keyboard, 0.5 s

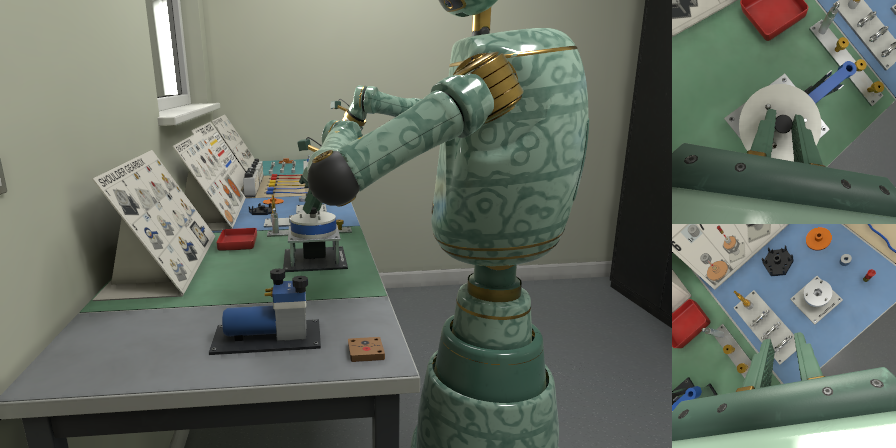R -20 240 1595, -52 82 25, 44 0 90, 27. L -67 308 1224, -37 84 40, 73 -1 69, 21. Base. Camera 1268, -1 28 96, 100 3 0

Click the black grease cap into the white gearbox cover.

L> f8 x21
